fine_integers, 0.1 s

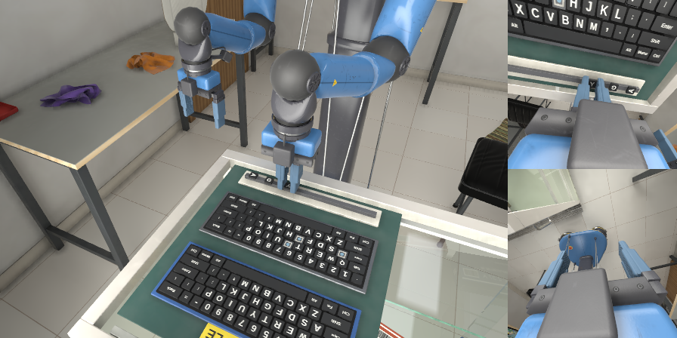R 438 -176 1017, 1 0 -100, 0 -100 0, 94. L 545 136 1027, 0 0 -100, 16 -99 0, 15. Base. Camera 978 360 1485, -62 -44 -66, -56 83 -2
43754,-17553,101677,31407,14,153,9400,54539,13550,102742,-31279,-2507,25,1515,0,0,0

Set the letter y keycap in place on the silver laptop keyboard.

43737,-17549,101683,31426,13,129,9400,54464,13575,102811,-31288,-2506,-2,1298,-11,-5,-1
